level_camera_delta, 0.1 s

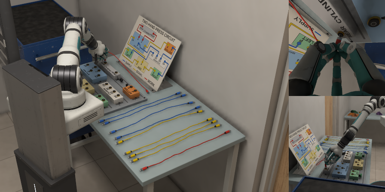R -245 1246 2321, 31 77 56, -62 -28 73, 7, tips 0 -12 147, 11 -3 147, 8 10 147, -6 8 146, -10 -3 146. Base. Camera 1346, 0 55 83, 100 0 0

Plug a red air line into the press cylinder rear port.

R500491500500500500498t500502499i499501499m499498499r502481489l508515492
